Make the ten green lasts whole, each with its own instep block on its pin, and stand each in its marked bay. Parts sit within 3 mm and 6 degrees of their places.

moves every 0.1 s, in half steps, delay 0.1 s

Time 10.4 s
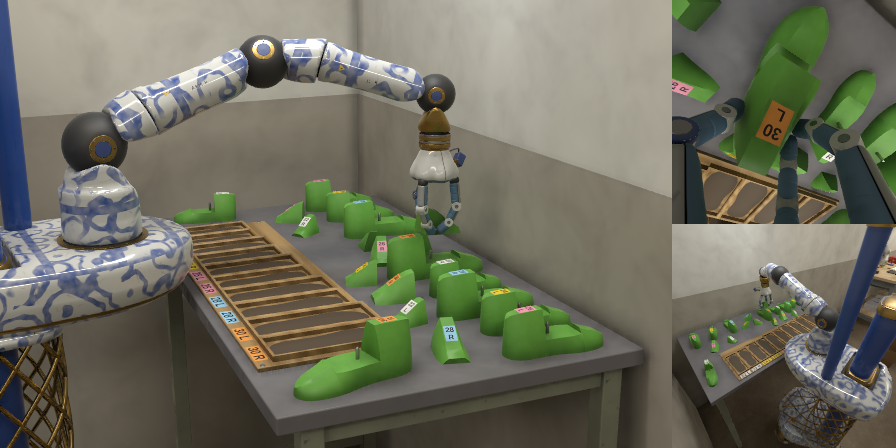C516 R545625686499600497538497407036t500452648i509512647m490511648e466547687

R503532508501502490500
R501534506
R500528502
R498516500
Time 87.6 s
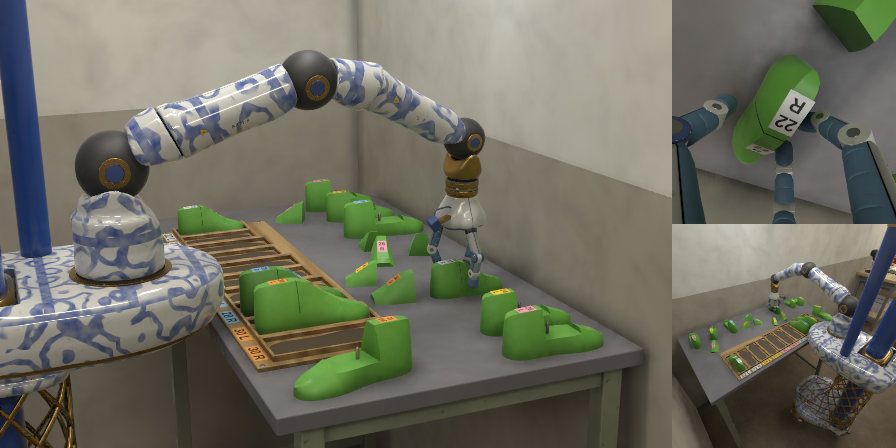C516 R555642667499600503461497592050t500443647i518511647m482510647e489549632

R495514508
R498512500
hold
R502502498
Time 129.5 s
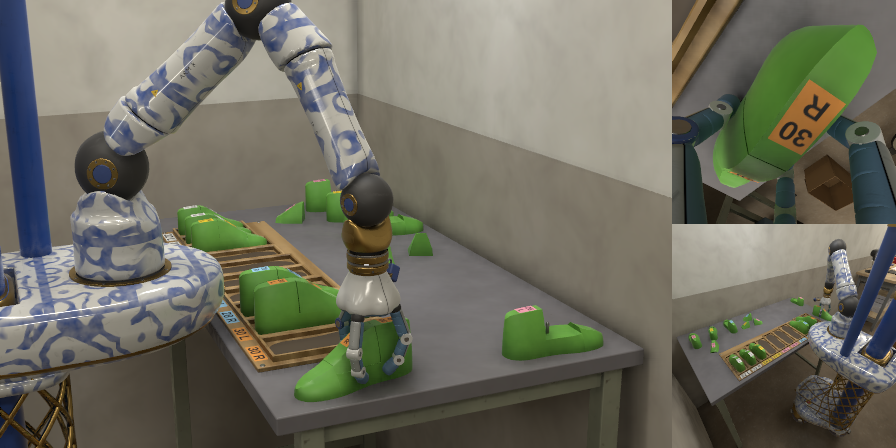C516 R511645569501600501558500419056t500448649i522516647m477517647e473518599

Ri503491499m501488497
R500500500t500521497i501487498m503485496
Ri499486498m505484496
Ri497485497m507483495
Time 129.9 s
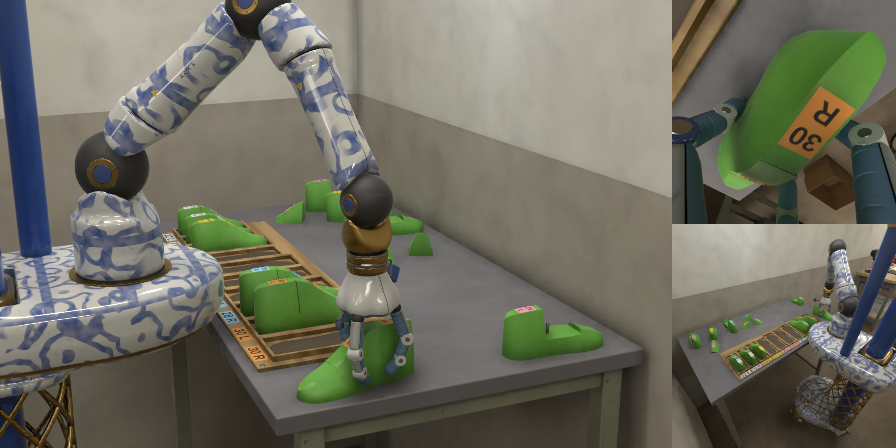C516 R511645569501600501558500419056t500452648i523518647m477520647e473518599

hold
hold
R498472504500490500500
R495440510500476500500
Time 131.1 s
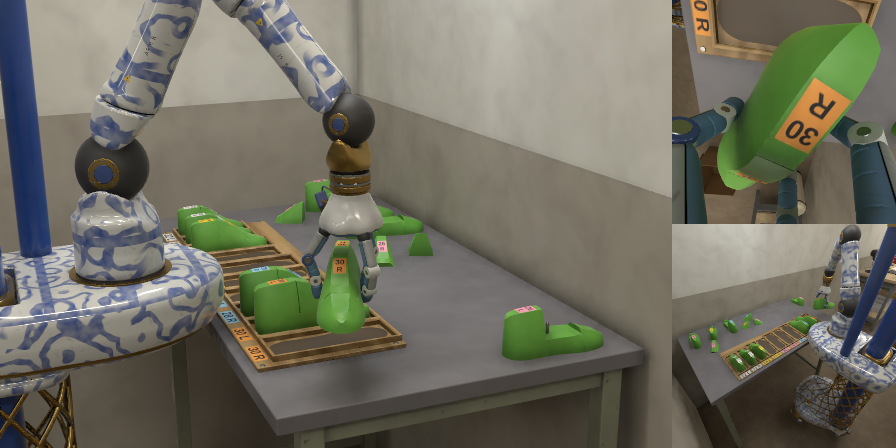C516 R504619582500600501599499514055t500450648i523517647m479519646e449501602

R480498538500416500500
R480496538502416500500
R480496536502416502500
R480496536502418502500
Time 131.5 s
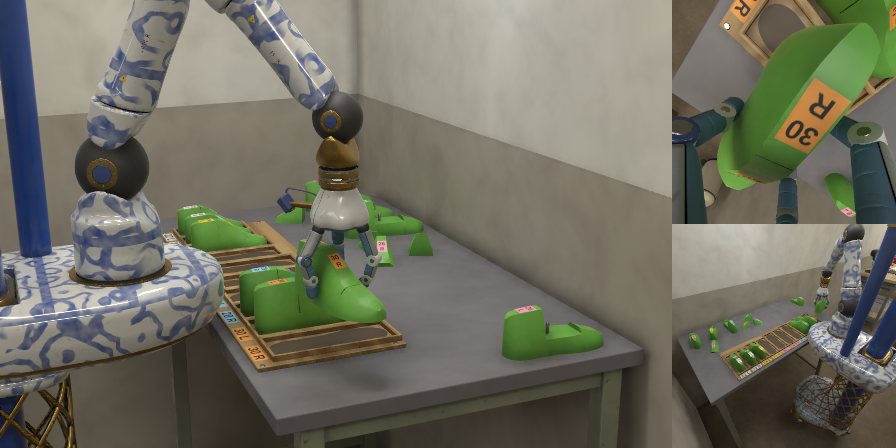C516 R500619589500600501577499564055t500450648i523517647m479519646e446499602

R480498536502418502500
R480496536502416500500
R480496536500416500500
R480496536500416500500
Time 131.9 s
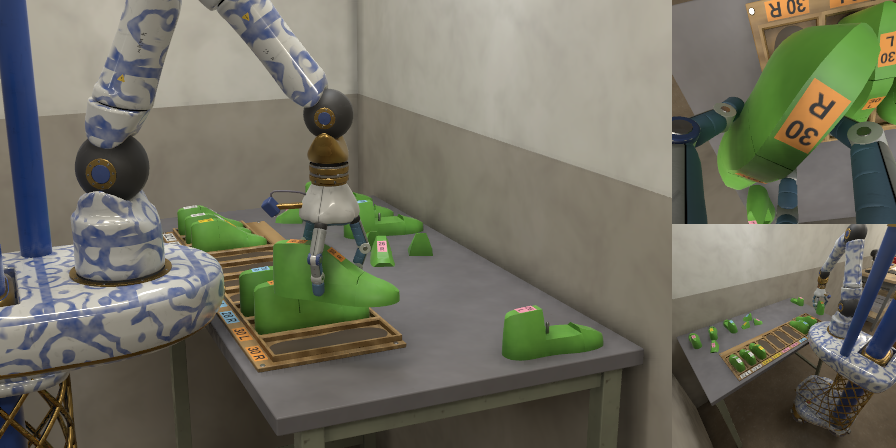C516 R495619598499600501517499599055t500450648i523517647m479519646e441498603

R480496534502422500500
R483496530502432500500
R487498523500450500500
R495498513500468500500
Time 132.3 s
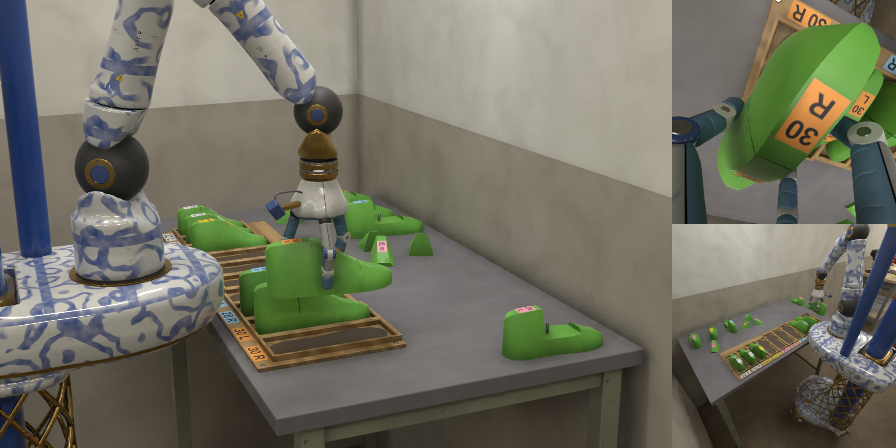C516 R492619604499600501470499595055t500450648i523517647m479519646e439497603

R497498506500486500500
R498498500500496500500
hold
R500496500
R500500500
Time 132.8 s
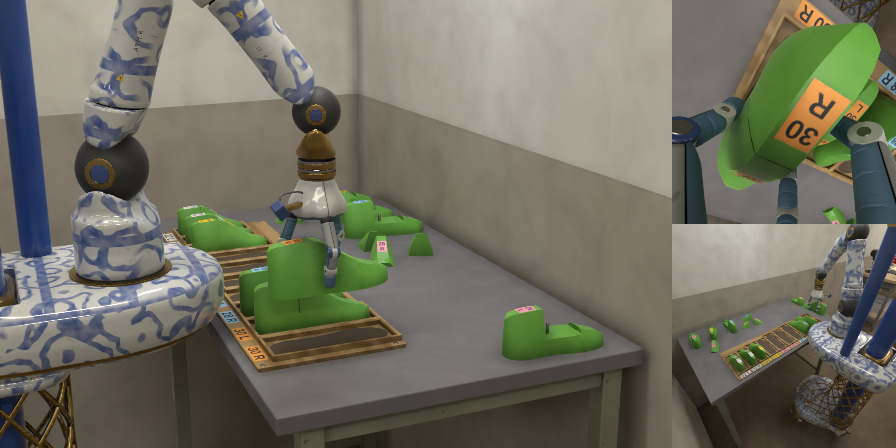C516 R491620605499600501461499592055t500450648i523517647m479518646e438497603

R498526500496502500500
R496558500494502501500
R498576502e567528509
R500576502498500500500
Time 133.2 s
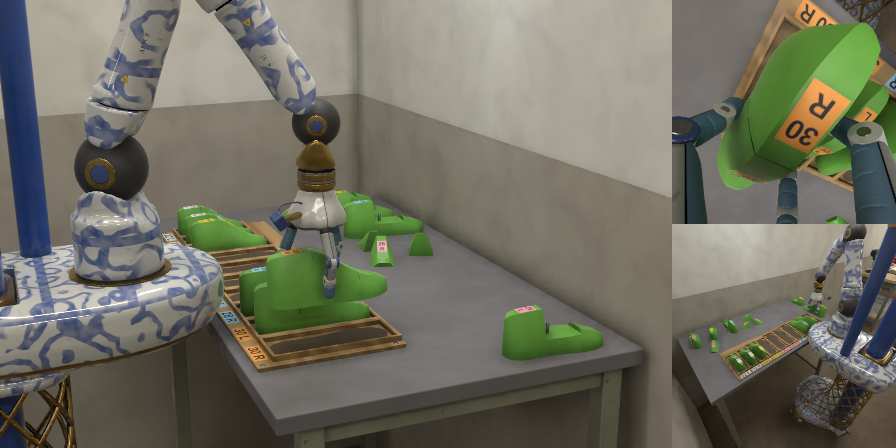C516 R491628605498600499461500592055t500450648i523517647m479518646e448501604

R498558500
R498538500
R498524500
R500516500
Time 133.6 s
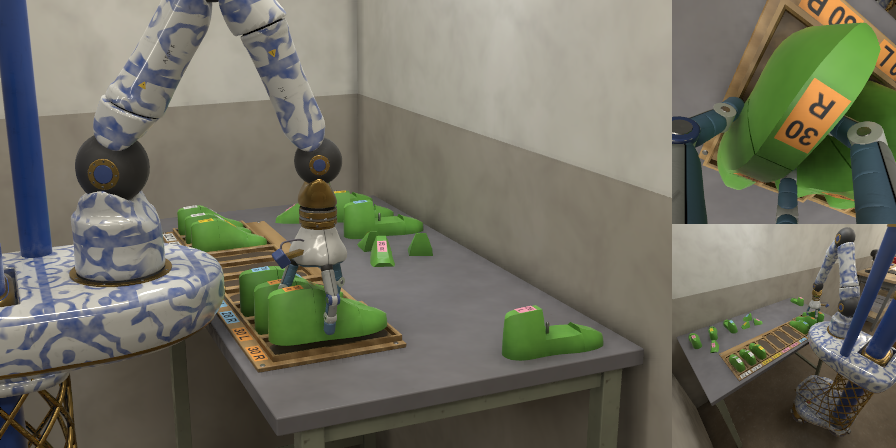C516 R491640605498600498461501592055t500450648i523517647m479518646e457505605

R500510500
R500506500
R498502500
hold
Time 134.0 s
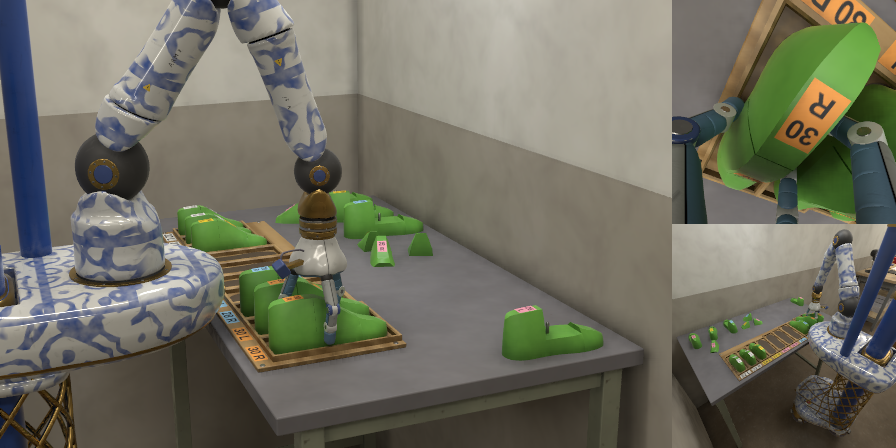C516 R491643605498600498461501592055t500450648i523517647m479518646e460507605

hold
hold
Rt500483498i509505500m491505500
Rt500477497m492505500
Rt500477497i509505500
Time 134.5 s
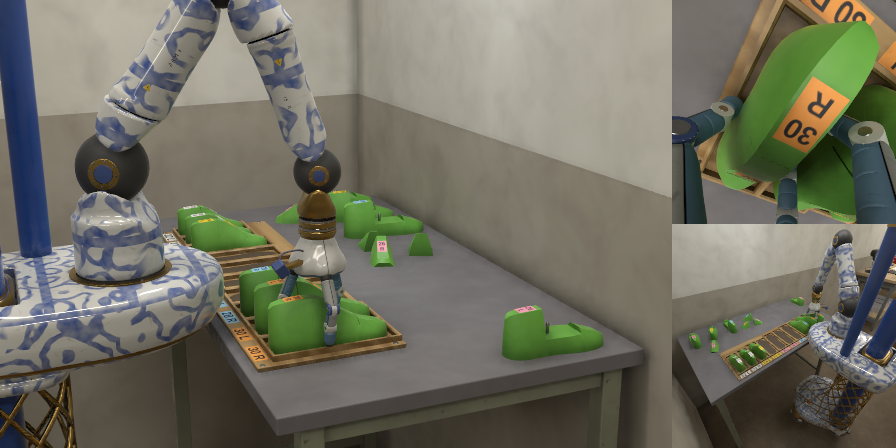C516 R491643605498600498461501592063t500444648i526517647m476519646e460507605

R500502500t500493499i509505500m490505500
Rt500509501i505502500m492501500
Rt500514501i503500500m494499500
Rt500511501i500498500m498497501
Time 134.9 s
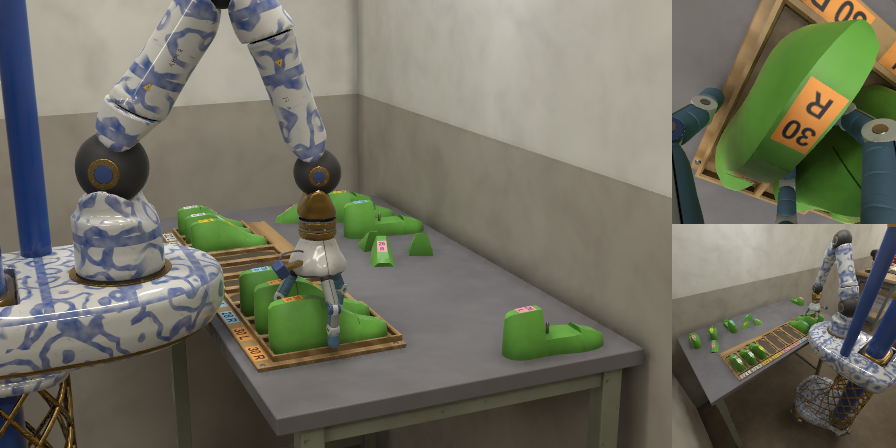C516 R491643605498600498461501592082t500437647i536522647m465523646e460507605

Rt500506500m499498500
Rm500498500
Rm500498500
Rm500499500
hold
R500494500
R500470500
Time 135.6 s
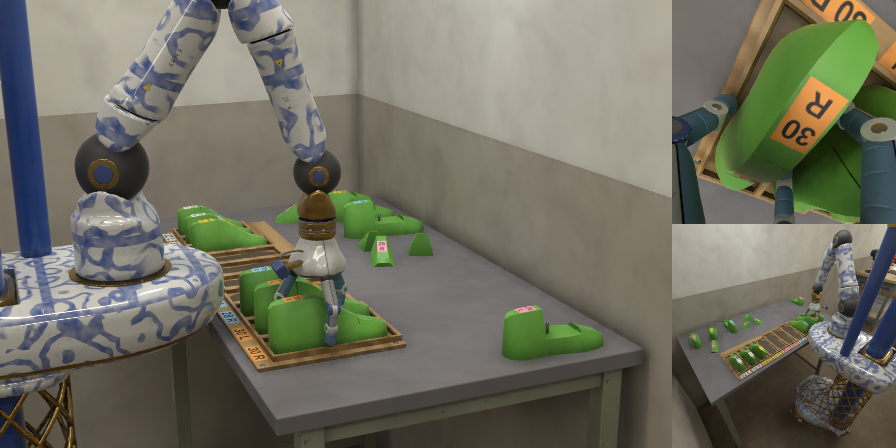C516 R491643605498600498461501592077t500443647i535521647m464521646e459507605

R502442500
R504414500
R510404499
R530428497502500500500
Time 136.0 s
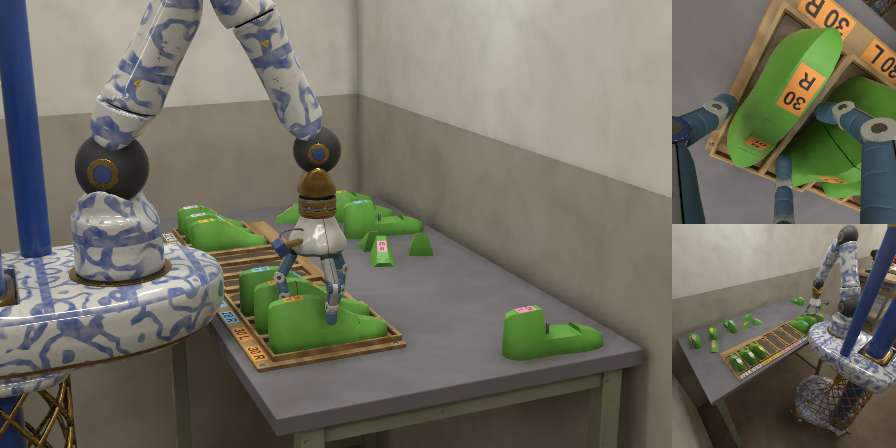C516 R491629605499600498462501592077t500443647i535521647m464521646e445499604

R557462496
R587486495502500502500
R603498495504502502500
R611502494504502500500t500501500
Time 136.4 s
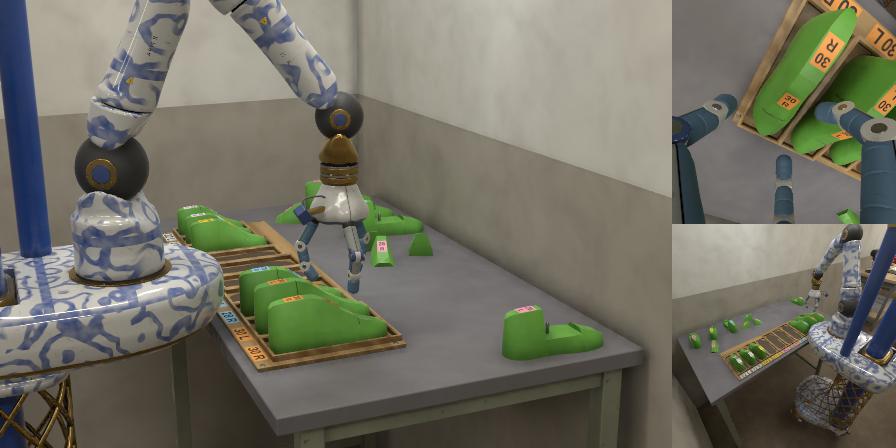C516 R506621604498600499462500592077t500443647i535521647m464521646e453503603

R615502494504500498500
R615500494
R615502494502502498500
R615502494504502498500
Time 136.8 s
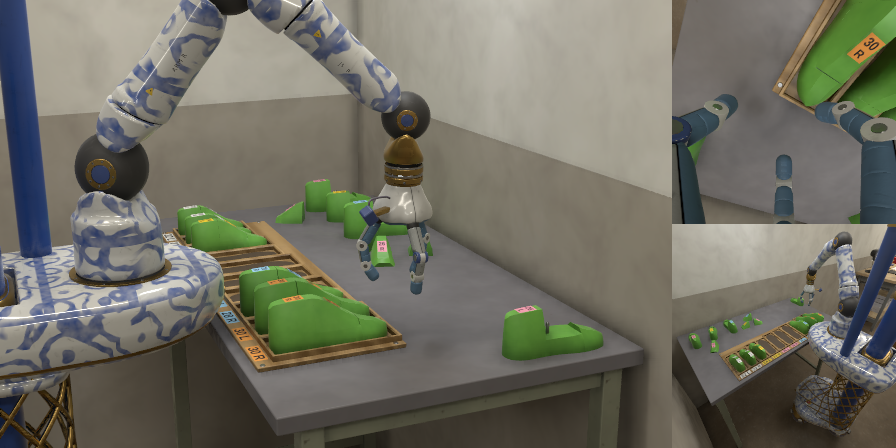C516 R530621603497600502462497592076t500444647i535521647m464521646e469514601

R615502492504502498500
R615502492504502496500
R615502494
R607504495502502498500
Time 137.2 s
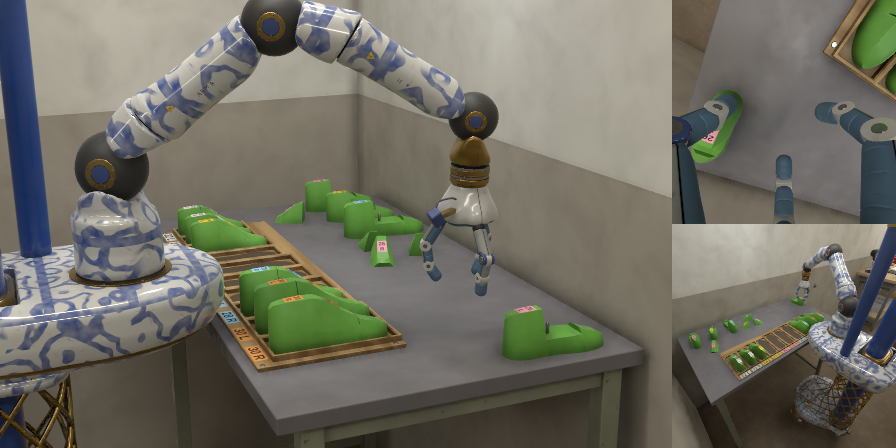C516 R552621602497600505463495593076t500444647i535521647m464521646e480526599

R595506496502502498500
R571510498502500498500
R543512497
R520508498
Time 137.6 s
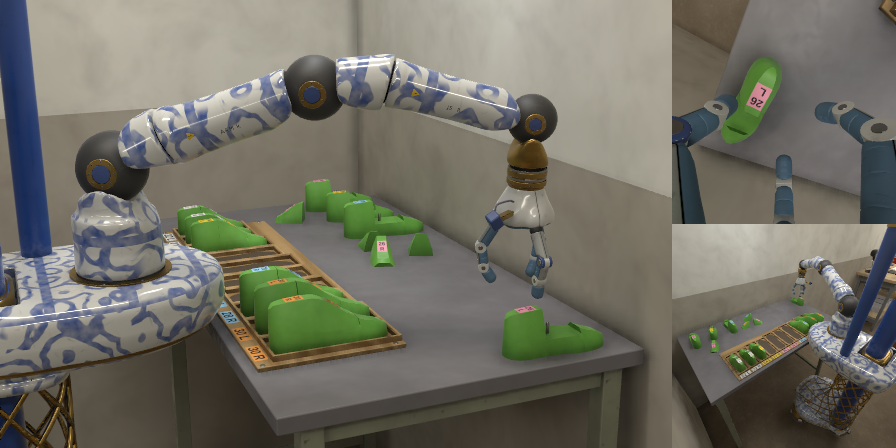C516 R573623601497600506464493593076t500444647i535521647m464521646e495555600

hold
hold
hold
Rt500490500i493496502m507496502
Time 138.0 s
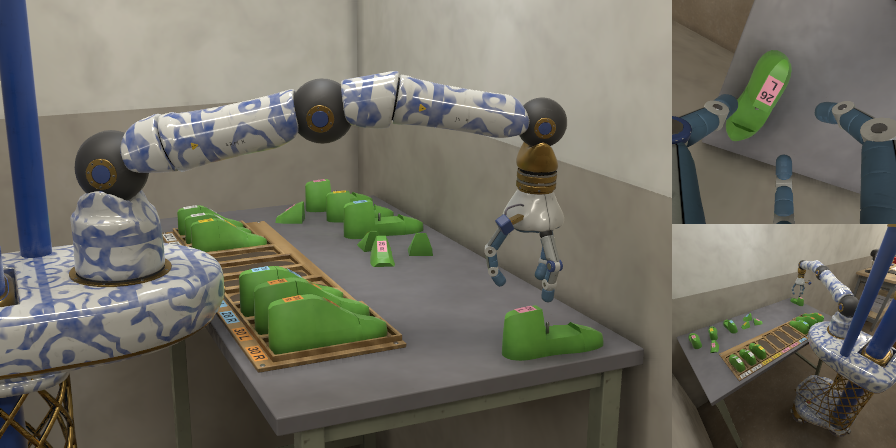C516 R574623601497600506464493593076t500444647i535521647m464521646e495556600

Rm506497502
Ri493495501m507496502
Ri491494499m509495500
Ri490494499m509494499
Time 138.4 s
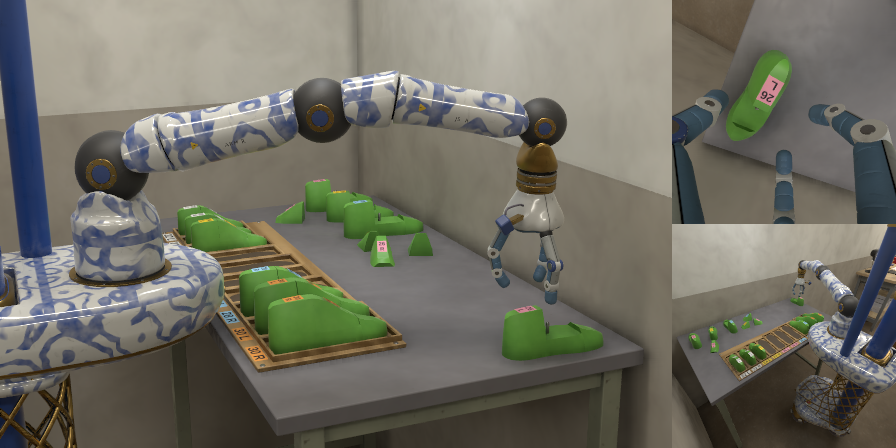C516 R574623601497600506464493593073t500435647i529517649m470518648e495556600

Ri490495499m510494499
Ri491495499m510494499
Rm507496499
hold
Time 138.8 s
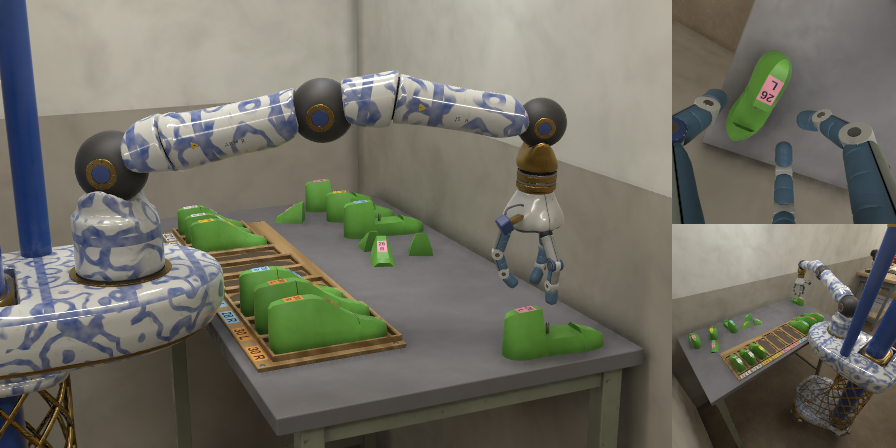C516 R575623601497600506464493593055t500434647i517510647m482510648e495556600

hold
R504504502
R506512505
R506542505498502500500
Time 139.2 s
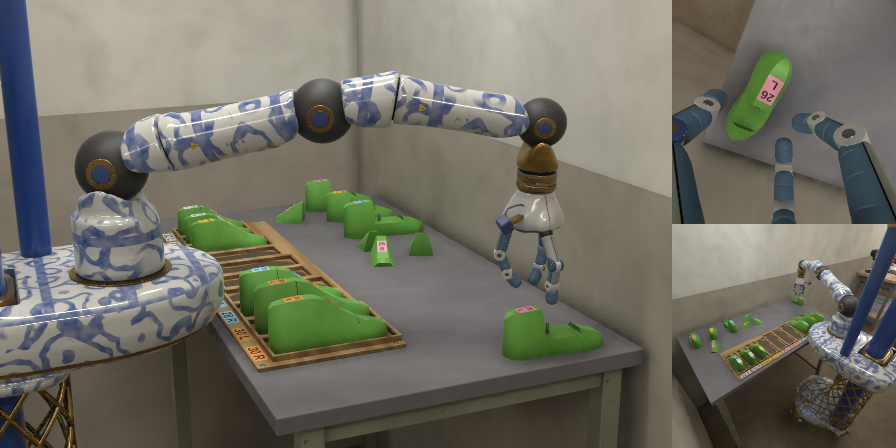C516 R575624601497600506464493593051t500434647i515509647m485509647e496559600

R502570502
R500578500500500500500
R500568498
R500550498
